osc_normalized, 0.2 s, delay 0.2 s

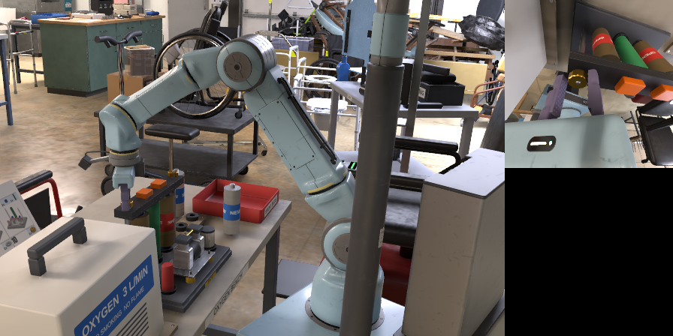R 552 182 241, -1 0 -100, 74 -67 0, 34. Base. Camera -419 925 735, 59 -74 -32, -77 -64 4

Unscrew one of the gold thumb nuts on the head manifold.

[-0.007, 0.002, 0.001, 0.003, -0.002, -0.024, 0.06, 0.000, 0.000, 0.000]
